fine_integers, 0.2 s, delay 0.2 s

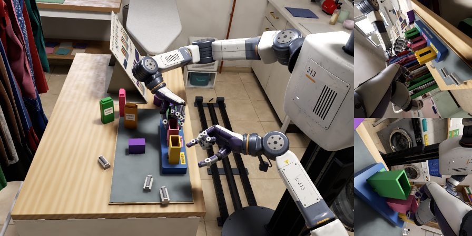R 479 -226 116, 19 59 -78, -95 31 0, 17, tips 15 25 124, 15 68 125, 6 45 62, -10 43 56, -22 41 51. L 491 -25 180, 95 -1 -33, 1 100 1, 44, tips 14 -6 124, 15 -87 125, 6 -43 74, -10 -40 66, -21 -39 59. Base. Camera 823 498 796, -34 -70 -62, -92 37 9
47862,-22590,11615,-15016,20572,5221,1683,1454,2496,12388,1485,6829,12505,637,4530,6223,-1007,4259,5603,-2174,4149,5078,49112,-2486,17958,131,19021,13,4426,1435,-580,12440,1476,-8680,12542,632,-4331,7407,-971,-3997,6567,-2143,-3899,5948,0,0,0

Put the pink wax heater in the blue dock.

47857,-22572,11593,-15017,20584,5210,2247,1438,2045,12388,1484,7252,12513,639,4532,6214,-1043,4208,5582,-2132,4150,5067,49104,-2484,17964,130,19020,12,4393,1428,-561,12443,1473,-8664,12542,632,-4394,7382,-976,-4002,6521,-2124,-3895,5954,-6,-18,-1
